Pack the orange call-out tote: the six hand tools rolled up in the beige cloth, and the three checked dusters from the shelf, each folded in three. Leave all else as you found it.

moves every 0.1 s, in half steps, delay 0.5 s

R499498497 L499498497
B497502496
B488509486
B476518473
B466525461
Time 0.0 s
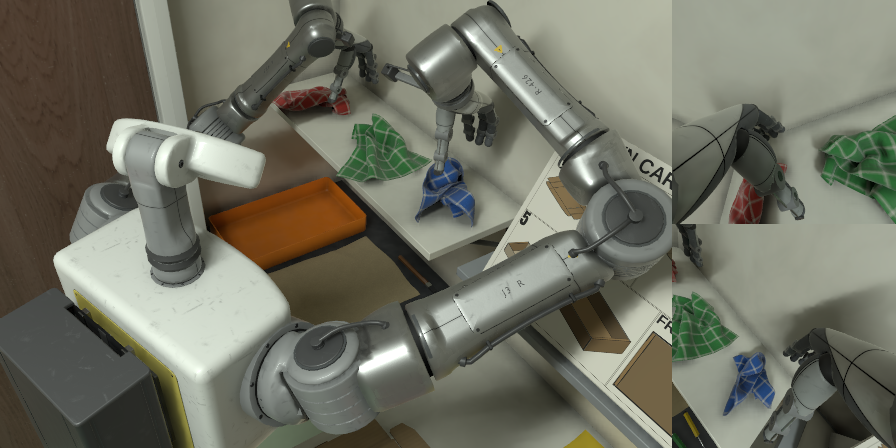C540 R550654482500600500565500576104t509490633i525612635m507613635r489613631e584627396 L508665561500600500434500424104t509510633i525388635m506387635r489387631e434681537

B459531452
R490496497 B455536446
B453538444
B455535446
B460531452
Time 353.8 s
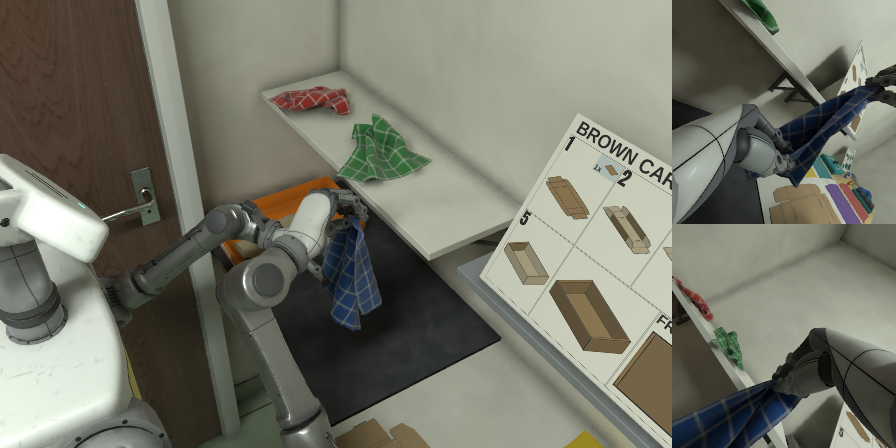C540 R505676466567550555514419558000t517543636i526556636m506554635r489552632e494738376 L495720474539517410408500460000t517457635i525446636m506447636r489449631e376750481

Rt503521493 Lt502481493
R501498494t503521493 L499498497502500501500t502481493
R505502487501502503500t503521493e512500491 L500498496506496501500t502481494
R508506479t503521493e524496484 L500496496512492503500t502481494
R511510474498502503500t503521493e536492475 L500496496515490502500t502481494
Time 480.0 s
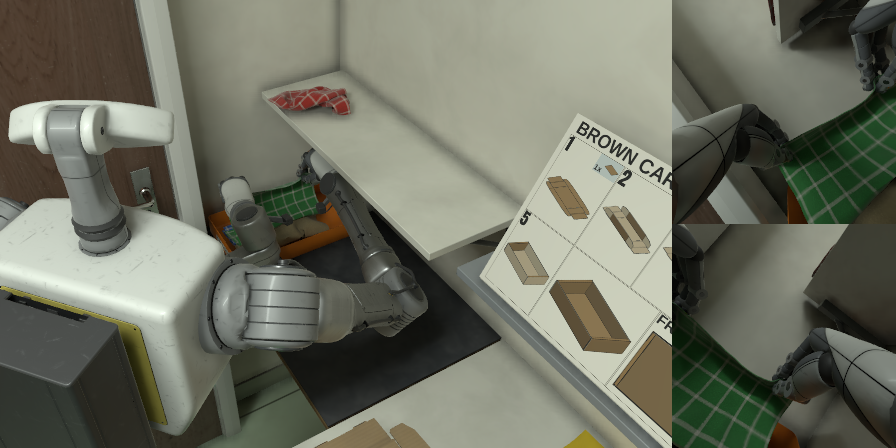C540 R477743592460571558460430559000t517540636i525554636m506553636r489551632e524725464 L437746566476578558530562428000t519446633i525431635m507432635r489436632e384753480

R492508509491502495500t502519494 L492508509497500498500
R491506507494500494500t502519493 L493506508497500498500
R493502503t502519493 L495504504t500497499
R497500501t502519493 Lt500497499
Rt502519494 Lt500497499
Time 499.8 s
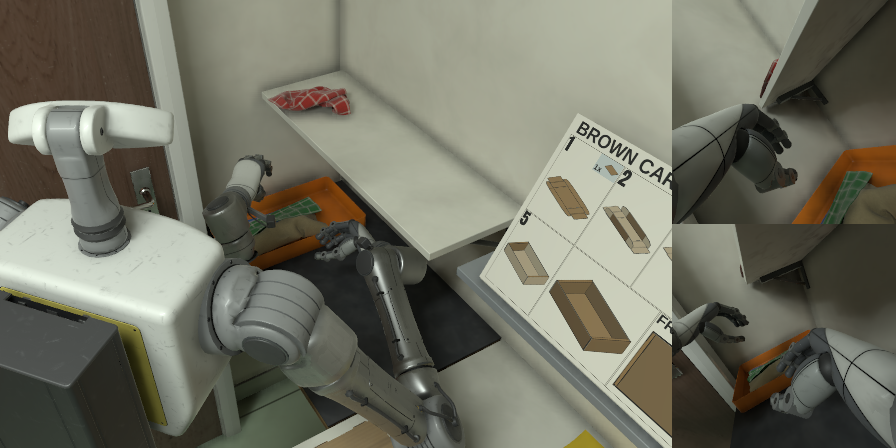C540 R491745523413547518515489598033t515526634i525575635m507575635r489576631e537744405 L456727562513570570488571431031t515473634i525425636m507425636r489425632e369749492

R501494491499500509500
L497498501
hold
R497498498
Le506506494
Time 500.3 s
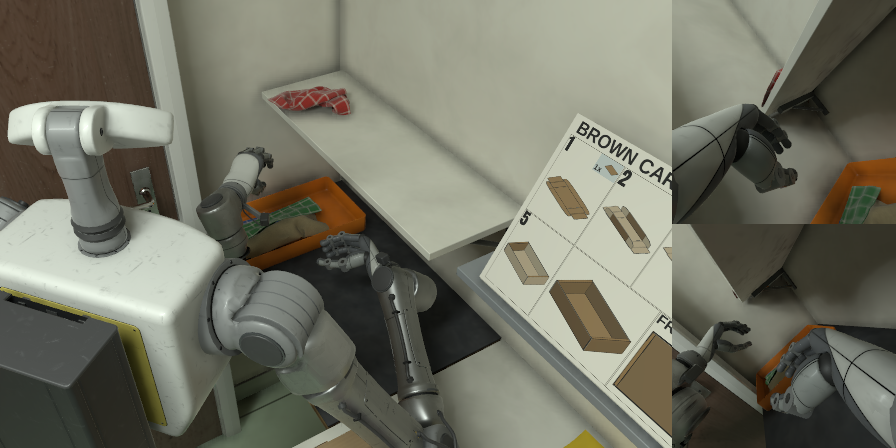C540 R493741513405522520521500598033t515526634i525575635m507575635r489576631e534746391 L456723564519564574484577438031t515473634i525425636m507425636r489425632e364747495

Le523522465
Le541536439
L499498497e550538428
Le556534426
Le556526431
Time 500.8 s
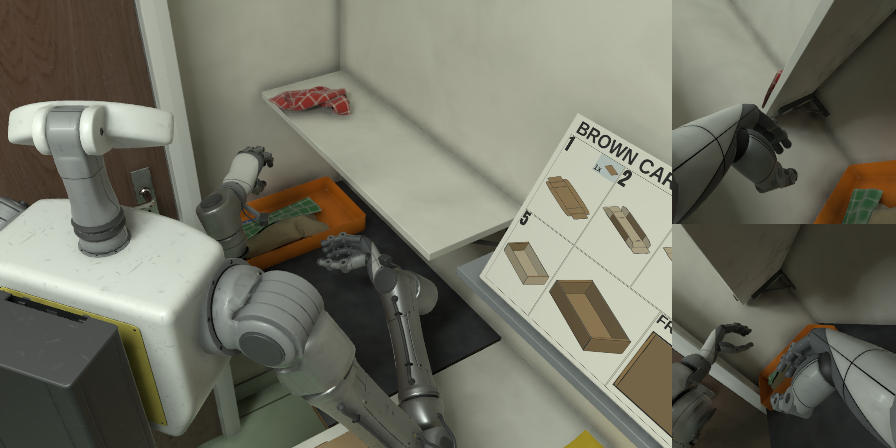C540 R493741513404521520520500598033t515526634i525575635m507575635r489576631e534746391 L456723565519564574484577438031t515473634i525425636m507425636r489425632e364747494

hold
Le514504485
hold
hold
hold
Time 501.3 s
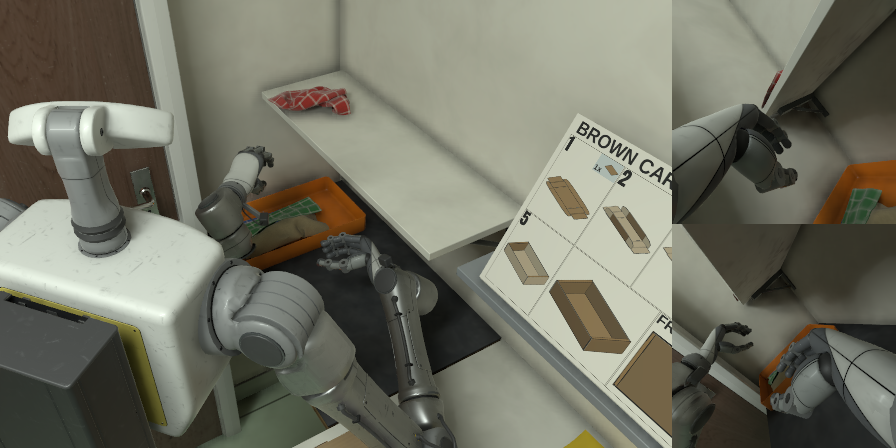C540 R493741513404521520520500598033t515526634i525575635m507575635r489576631e534746391 L456723564519564574484577438031t515473634i525425636m507425636r489425632e374755480

L497484501498502499500t500501500i500499500m500499500r500499500e489490526
L495470504497504501500t499505500i500495500m500495500r500496500e478480552
L494458506496506502500i500495500m500494500r500495500e475474564
L495452504495508501500t499504500i500496500e477468570
L495446504495508501500e480464572
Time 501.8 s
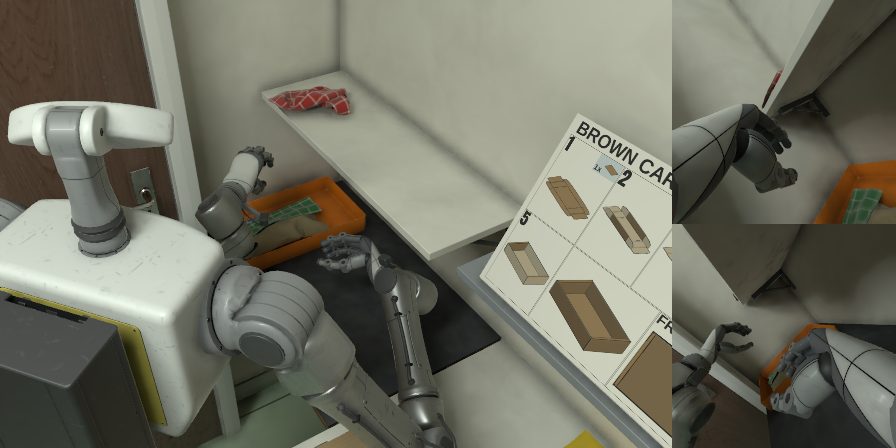C540 R493741513404521520520500598033t515526634i525575635m507575635r489576631e534746391 L456723564519564574484577438031t515473634i525425636m507425636r489425632e378757474

L494446506495508501500e490466559
L493446508495506501500e503472546
L495450509497506501500
L495456509497504501500
L497460510500502500500
